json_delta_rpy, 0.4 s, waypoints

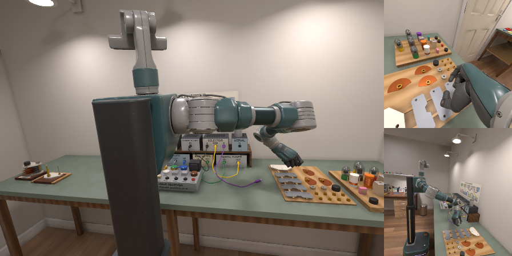R 472 -568 115, 30 -34 -89, -74 -67 0, 14, tips 17 27 106, 17 68 108, 6 44 74, -10 40 66, -21 40 59. Base. Camera -478 -251 529, 96 20 -21, 19 -98 -6

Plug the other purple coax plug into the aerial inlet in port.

{"arm": {"position": {"x": -0.1, "y": 4.9, "z": 2.9}, "rotation": {"roll": -0.2, "pitch": 0.0, "yaw": 0.0}, "grip": 0.14, "thumb": {"thumb_x": 0.0, "thumb_y": -0.5, "thumb_z": 0.2}, "index": {"index_x": 0.0, "index_y": -0.7, "index_z": -0.2}, "middle": {"middle_x": 0.0, "middle_y": 0.3, "middle_z": -0.7}, "ring": {"ring_x": -0.1, "ring_y": -0.1, "ring_z": 0.0}, "little": {"little_x": 0.3, "little_y": 0.0, "little_z": 0.0}}, "base": {"forward": -4.8, "left": 80.8, "turn_left": 0.0}}
